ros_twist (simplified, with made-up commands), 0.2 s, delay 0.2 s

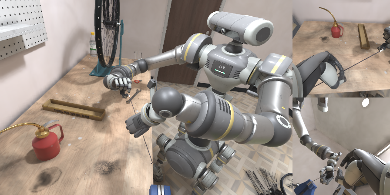R 601 -173 1087, 37 89 -26, -7 31 95, 4, tips 14 28 90, 15 51 92, 6 36 60, -9 35 54, -19 34 48. L 645 -54 1045, -59 -32 -74, -79 42 45, 0, tips 14 -33 91, 16 -43 92, 6 -37 57, -8 -34 51, -18 -34 47. Camera 938 215 1413, -64 -55 -54, -71 69 13

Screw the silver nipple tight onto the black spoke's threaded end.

right_twist: {linear: {x: -0.007, y: 0.001, z: 0.002}, angular: {x: -0.80, y: -1.79, z: 0.48}}
right_gripper: {position: 0.004}
right_thumb: {thumb_x: 0.000, thumb_y: 0.000, thumb_z: 0.000}
right_index: {index_x: 0.000, index_y: 0.000, index_z: 0.000}
right_middle: {middle_x: 0.000, middle_y: 0.000, middle_z: 0.000}
right_ring: {ring_x: 0.000, ring_y: -0.005, ring_z: 0.004}
right_little: {little_x: 0.000, little_y: 0.000, little_z: 0.000}
left_twist: {linear: {x: -0.001, y: -0.002, z: 0.000}, angular: {x: 0.00, y: 0.00, z: 0.00}}
left_gripper: {position: 0.000}
left_thumb: {thumb_x: 0.000, thumb_y: 0.000, thumb_z: 0.000}
left_index: {index_x: 0.000, index_y: 0.000, index_z: 0.000}
left_middle: {middle_x: 0.000, middle_y: 0.000, middle_z: 0.000}
left_ring: {ring_x: 0.000, ring_y: 0.000, ring_z: 0.000}
left_little: {little_x: 0.000, little_y: 0.000, little_z: 0.000}
